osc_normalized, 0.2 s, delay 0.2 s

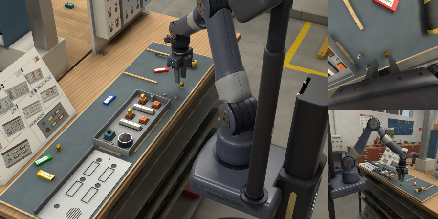R 415 -276 64, -1 0 -100, -15 -99 0, 31. Base. Camera -330 1219 1293, 37 -67 -64, -88 -47 -2

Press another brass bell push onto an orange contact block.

[0.000, -0.004, -0.002, -0.003, -0.003, -0.005, 0.40, 0.000, 0.000, 0.000]
